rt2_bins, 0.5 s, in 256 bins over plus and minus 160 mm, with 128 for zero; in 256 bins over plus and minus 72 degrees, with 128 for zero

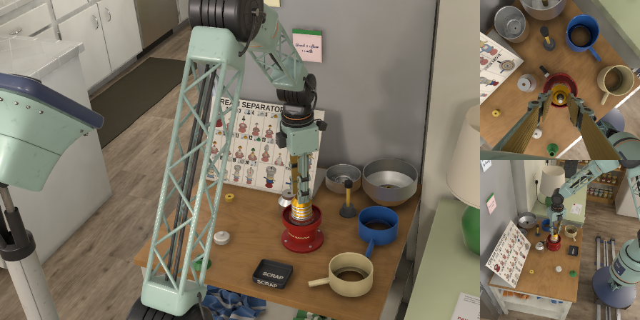R 637 -345 925, 0 0 -100, -98 -19 0, 42. Base. Camera -825 -172 1992, 84 0 -54, -6 -100 -8

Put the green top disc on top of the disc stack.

0 126 135 161 128 128 128 189 128 128 128
